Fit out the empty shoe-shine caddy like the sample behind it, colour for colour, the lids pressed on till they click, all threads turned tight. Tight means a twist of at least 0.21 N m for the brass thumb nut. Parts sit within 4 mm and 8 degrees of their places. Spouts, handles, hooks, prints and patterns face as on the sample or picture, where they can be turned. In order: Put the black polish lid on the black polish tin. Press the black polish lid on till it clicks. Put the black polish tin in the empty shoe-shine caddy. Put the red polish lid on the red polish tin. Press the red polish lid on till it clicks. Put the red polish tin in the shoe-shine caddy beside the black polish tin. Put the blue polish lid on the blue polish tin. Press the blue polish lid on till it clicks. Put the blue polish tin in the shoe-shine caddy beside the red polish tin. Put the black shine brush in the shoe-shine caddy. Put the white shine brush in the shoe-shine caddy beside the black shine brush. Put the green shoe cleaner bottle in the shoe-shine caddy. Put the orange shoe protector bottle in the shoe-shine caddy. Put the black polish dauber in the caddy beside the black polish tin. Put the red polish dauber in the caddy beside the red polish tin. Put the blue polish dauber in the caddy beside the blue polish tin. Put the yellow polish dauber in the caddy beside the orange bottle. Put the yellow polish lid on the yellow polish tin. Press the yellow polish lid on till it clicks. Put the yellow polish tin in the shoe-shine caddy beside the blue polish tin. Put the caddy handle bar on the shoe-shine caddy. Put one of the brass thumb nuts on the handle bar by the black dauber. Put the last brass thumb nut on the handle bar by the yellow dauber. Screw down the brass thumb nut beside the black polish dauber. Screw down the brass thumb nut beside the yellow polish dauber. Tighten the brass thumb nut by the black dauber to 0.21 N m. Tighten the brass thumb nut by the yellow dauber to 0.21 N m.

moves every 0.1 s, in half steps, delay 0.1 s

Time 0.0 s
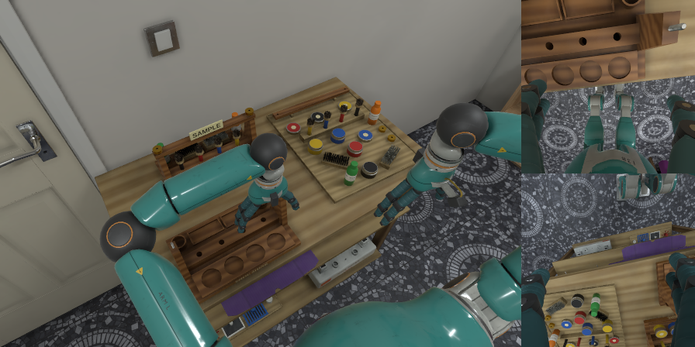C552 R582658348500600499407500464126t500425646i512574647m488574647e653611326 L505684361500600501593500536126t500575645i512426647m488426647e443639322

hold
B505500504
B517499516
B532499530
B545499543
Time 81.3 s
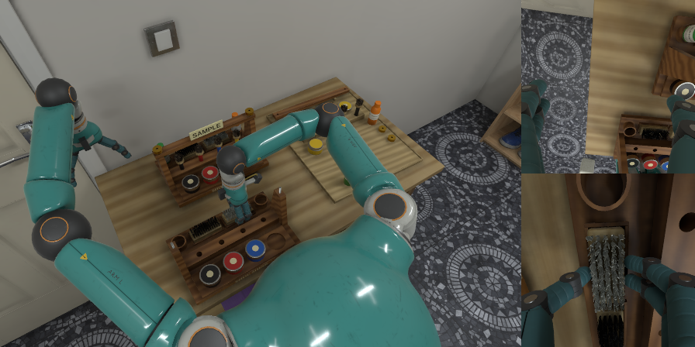C552 R484719384499600499553500415035t500473645i512526647m488526647e548665424 L395675392499600500582500558126t500575645i512426647m488426647e413639323

R514434517t500499500
R529418531e539450509
R551424551t500499500e567456514
R572444567500498500500e591468515
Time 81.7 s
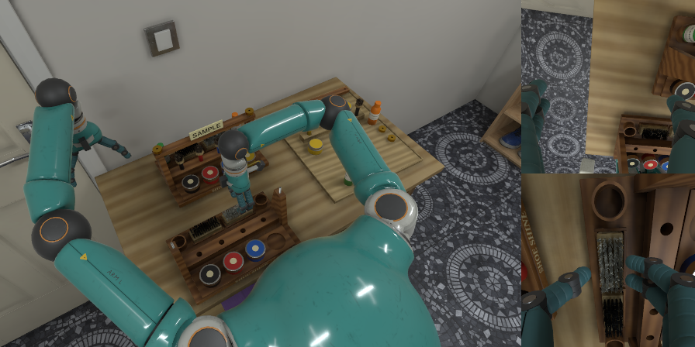C552 R487706387499600499553500415037t500472645i512527647m488527647e552658425 L395675392500600500582500558126t500575645i512426647m488426647e413639323

R587468575
R594484575499498498500
R602494568499496498500
R605498563
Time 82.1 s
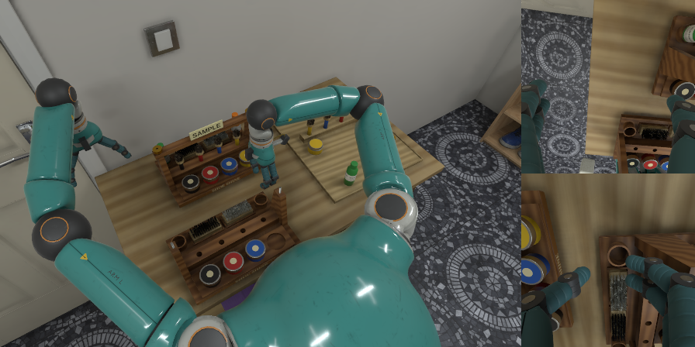C552 R502698400498600499554500416038t500472645i512527647m488527647e575654427 L395675392500600500582500558126t500575645i512426647m488426647e413639323

R610498553502498499500
R614498545502496499500
R616498535
R620498530500498497500
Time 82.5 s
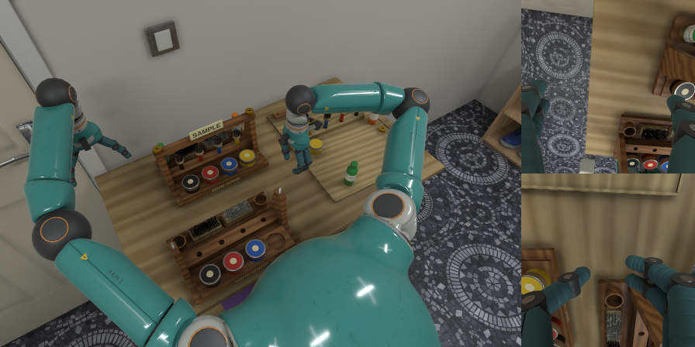C552 R528698413499600499556500417038t500472645i512527647m488527647e603651421 L395675392500600500582500558126t500575645i512426647m488426647e413639323

R620496521500498497500
R621496513502496499500
R615496505
R605498500e570462397
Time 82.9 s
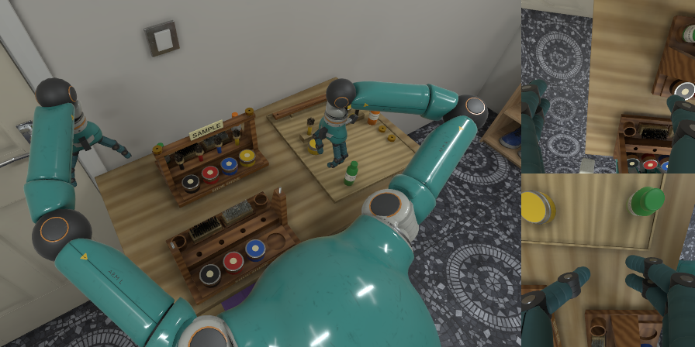C552 R554697418499600500558500419038t500472645i512527647m488527647e627642402 L395675392500600500582500558126t500575645i512426647m488426647e413639323

R578498497e546478422
R553498497
R527500498
hold
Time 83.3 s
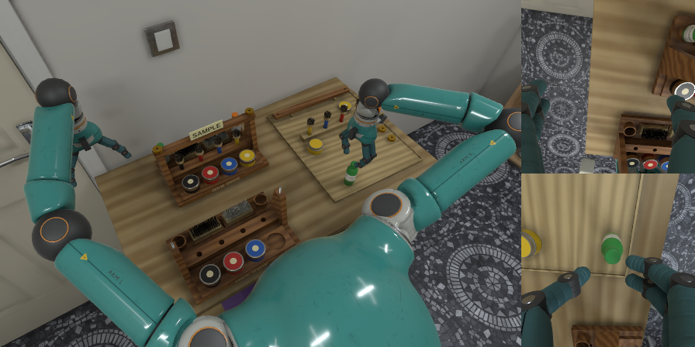C552 R571697417499600500558501419038t500472645i512527647m488527647e638636383 L395675392500600500582500558126t500575645i512426647m488426647e413639323

hold
hold
R500520500
R502542499
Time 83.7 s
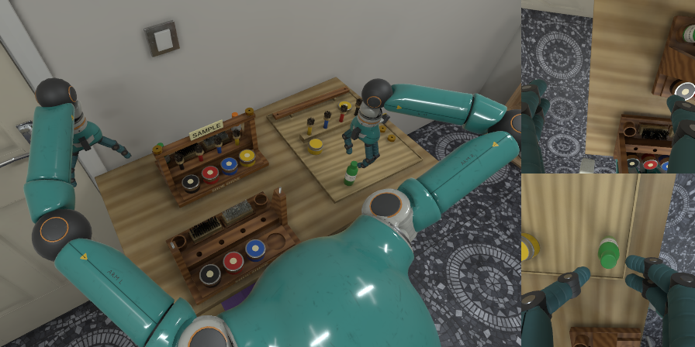C552 R572697417499600500558500419038t500472645i512527647m488527647e639635382 L395675392500600500582500558126t500575645i512426647m488426647e413639323

R503556500500498497500
R501558502
R500550500500500500500
R500536500
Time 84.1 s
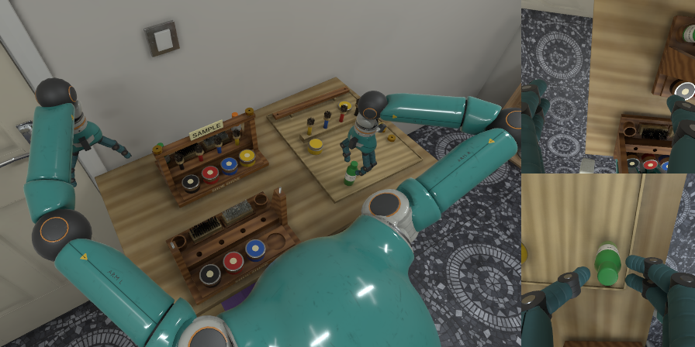C552 R573707417500600500559500419038t500472645i512527647m488527647e638635384 L395675392499600500582500558126t500575645i512426647m488426647e413639323

R500518500
hold
hold
hold
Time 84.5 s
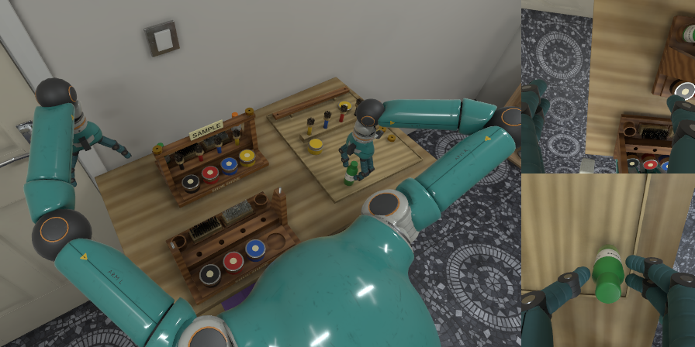C552 R573712417500600500559500419038t500472645i512527647m488527647e637635385 L395675392499600500582500558126t500575645i512426647m488426647e413639323

R500502500t500505500i500495500m500495500
R498502501
R498502501i500495500m500495500
Rt500505500i500495500m500495500
Rt500502500i500495500m500495500
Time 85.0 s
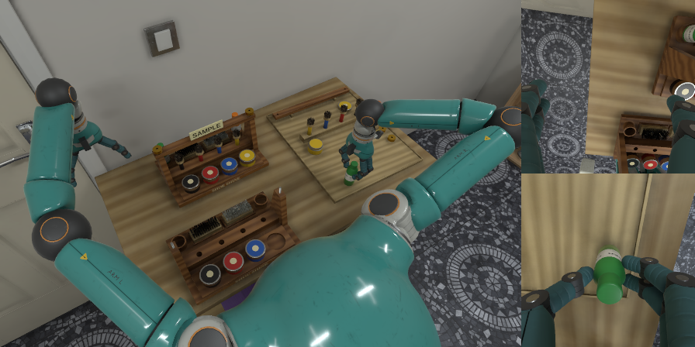C552 R572713417500600500559500419029t500476645i512522647m488522647e637635385 L395675392499600500582500558126t500575645i512426647m488426647e413639323

Ri500499500m500499500
Rt500506498i500496499m500496499
Rt500511496i500494497m500494497
R500498500t500511496i500492497m500493497
R500492500t500511496i500491497m500492497
R497476500t500511497
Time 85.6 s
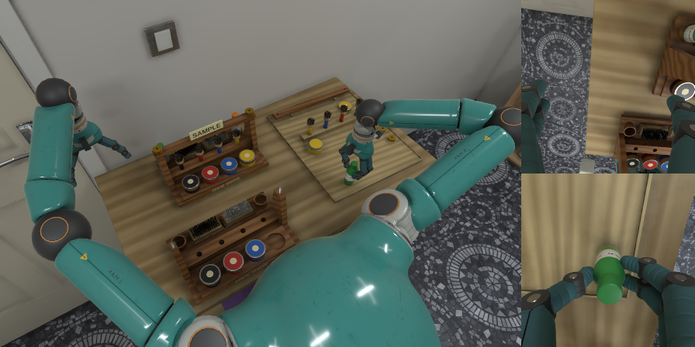C552 R572713417500600500559500419026t500478645i512521646m488521646e637635385 L395675392500600500582500558126t500575645i512426647m488426647e413639323

R487460498500498500500
R459446495500494500500
R427444491500490500500
R399458486500484500500
